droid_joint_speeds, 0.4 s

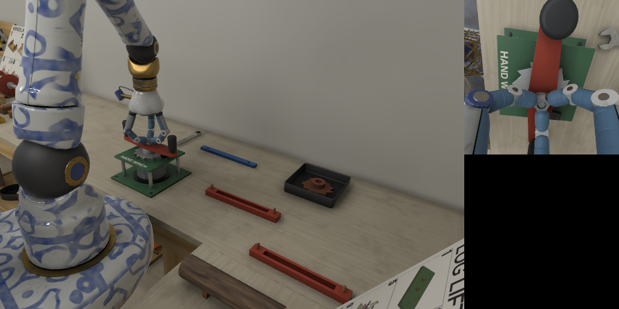R joints -23 12 12 122 -2 46 47, 364 206 110, 0 3 -100, 98 -20 0, 15, tips 0 -14 132, 14 9 133, -14 8 133. Torso joints 534. Base. Camera -86 -556 517, 63 63 -46, 71 -70 3

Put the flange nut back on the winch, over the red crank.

[-0.28, -0.02, -0.28, 0.02, 0.02, -0.02, 2.01, 1.00, 0.000, 0.000, 0.000, 0.000, 0.000, 0.000, 0.000, 0.000, 0.000, 0.000, 0.000, 0.000, 0.000]
